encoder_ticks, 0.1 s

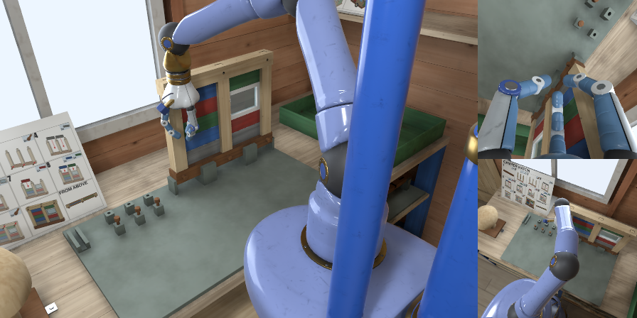R joints 31 40 53 93 -37 63 31, 559 35 1025, 5 -2 -100, 100 0 5, 21, tips 0 -19 146, 16 9 146, -16 10 146. Torso joints 581. Base. Camera -272 500 1519, 67 -52 -53, -63 -78 -3
2405,2499,2649,3107,1628,2765,2403,21,0,-19,146,16,9,146,-16,10,146,581,0,0,2048

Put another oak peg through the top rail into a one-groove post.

2342,2548,2612,3118,1590,2707,2461,25,0,-21,147,18,10,146,-18,10,146,581,0,0,2048
